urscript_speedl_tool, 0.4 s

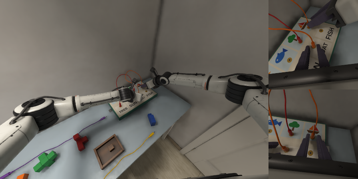R 80 500 576, -43 70 57, 79 -1 61, 24. L 24 505 468, 28 71 65, 92 -1 -39, 24. Base. Camera 570, 0 69 72, 100 0 0

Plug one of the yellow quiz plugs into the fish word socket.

speedl(in_tool([0.027, -0.005, -0.141, 0.06, -0.29, -0.49]), a=5) # right
rq_move(206) # right
speedl(in_tool([-0.026, -0.024, -0.201, -0.04, -0.11, 0.09]), a=5) # left
rq_move(208) # left
set_base([0.000, 0.000, 0.000])
